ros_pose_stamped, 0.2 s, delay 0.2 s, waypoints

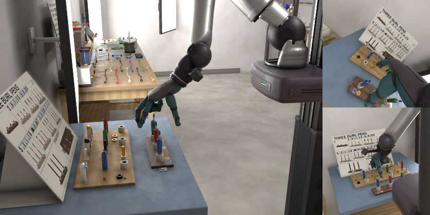R 491 126 137, 6 1 -100, 100 8 6, 96, tips 15 -12 123, 23 105 124, 6 106 125, -10 40 66, -21 39 60. Base. Camera 542 1093 514, -6 -95 -32, -100 7 -1
pose: {position: {x: 0.4911, y: 0.1265, z: 0.1366}, orientation: {x: 0.679, y: 0.734, z: 0.021, w: 0.019}}
gripper: {position: 0.0960}
thumb: {thumb_x: 0.0150, thumb_y: -0.0124, thumb_z: 0.1229}
index: {index_x: 0.0233, index_y: 0.1052, index_z: 0.1245}
middle: {middle_x: 0.0060, middle_y: 0.1059, middle_z: 0.1249}
ring: {ring_x: -0.0097, ring_y: 0.0399, ring_z: 0.0658}
little: {little_x: -0.0210, little_y: 0.0393, little_z: 0.0598}
base: {forward: 0.0000, left: 0.0000, turn_left: 0.000}

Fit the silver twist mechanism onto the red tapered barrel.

pose: {position: {x: 0.5145, y: 0.1255, z: 0.1516}, orientation: {x: 0.679, y: 0.734, z: 0.021, w: 0.019}}
gripper: {position: 0.0728}
thumb: {thumb_x: 0.0150, thumb_y: 0.0046, thumb_z: 0.1249}
index: {index_x: 0.0232, index_y: 0.0902, index_z: 0.1256}
middle: {middle_x: 0.0060, middle_y: 0.0915, middle_z: 0.1257}
ring: {ring_x: -0.0098, ring_y: 0.0409, ring_z: 0.0646}
little: {little_x: -0.0208, little_y: 0.0393, little_z: 0.0600}
base: {forward: -0.0005, left: 0.0000, turn_left: 0.000}
